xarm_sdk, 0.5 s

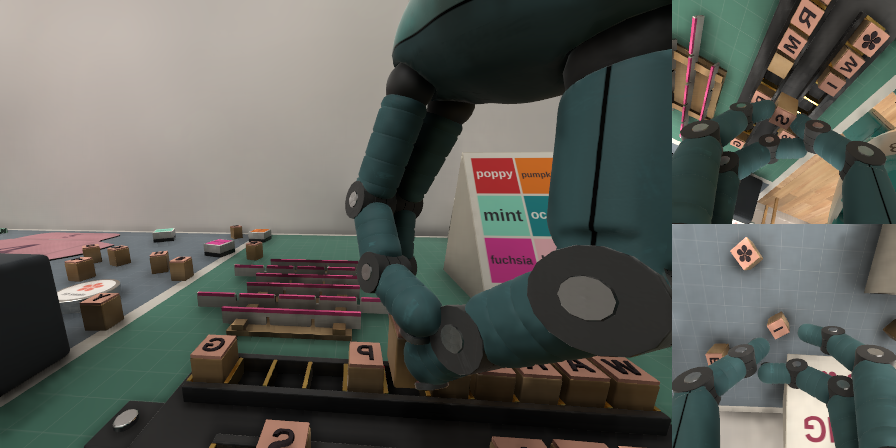R 557 -443 60, 0 1 -100, -12 99 1, 7, tips 0 -21 146, 12 20 147, -12 -13 126. L 275 -14 69, 4 25 -97, -88 -45 -15, 0, tips 0 14 145, 12 -15 147, -12 11 127. Base. Camera 183 8 124, 98 9 -19, 9 -100 0
right.set_servo_cartesian([557.4, -442.6, 60.3, 179.7, -0.2, -172.9])
right.set_gripper_position(49)
right.move_thumb(0.0, -21.0, 145.7)
right.move_index(11.5, 19.6, 146.5)
right.move_middle(-11.5, -12.8, 126.1)
left.set_servo_cartesian([274.8, -13.7, 68.6, -171.4, 11.7, -61.4])
left.set_gripper_position(0)
left.move_thumb(0.0, 13.5, 145.3)
left.move_index(11.5, -14.8, 146.6)
left.move_middle(-11.5, 11.4, 127.2)
base.move(0.0, 0.0, 0.0)

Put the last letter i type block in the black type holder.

right.set_servo_cartesian([560.3, -447.6, 55.3, 179.7, 0.3, -172.4])
right.set_gripper_position(51)
right.move_thumb(0.0, -21.6, 145.5)
right.move_index(11.5, 19.5, 146.6)
right.move_middle(-11.5, -13.2, 126.7)
left.set_servo_cartesian([290.4, -15.0, 66.5, -172.6, 11.9, -63.1])
left.set_gripper_position(4)
left.move_thumb(0.0, 3.5, 141.0)
left.move_index(11.5, -5.7, 143.1)
left.move_middle(-11.5, 13.1, 125.9)
